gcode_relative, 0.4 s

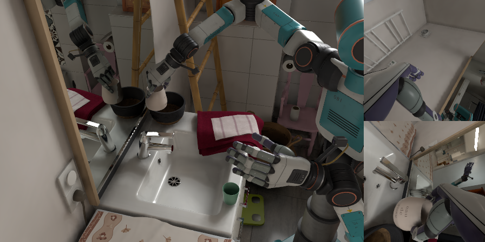R 453 -555 223, 11 -42 -90, 97 24 0, 39, tips 16 5 122, 16 86 123, 7 32 70, -8 28 64, -17 31 56. L 522 84 489, 35 -92 14, -82 -38 -43, 93, tips 15 10 122, 21 -103 119, 4 -105 123, -13 -106 119, -28 -101 98. Camera 887 495 989, -36 -69 -63, -87 49 -4

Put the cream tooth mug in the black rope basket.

T1 G91 G1 X-57.4 Y-60.0 Z-28.8 A0.0 B0.2 C-4.1 S24.2
T2 G91 G1 X-0.1 Y0.0 Z0.0
